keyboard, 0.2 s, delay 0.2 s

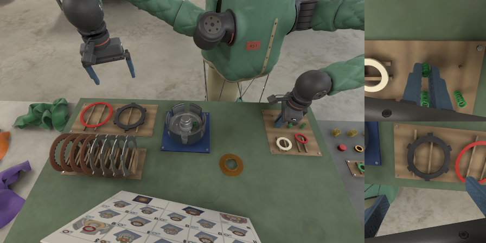R -247 398 467, 0 100 0, -97 0 -24, 110. L 349 598 395, -8 100 3, 29 0 96, 11. Camera 629, -4 82 57, 100 5 0

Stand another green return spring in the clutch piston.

L> r19 s1 x11
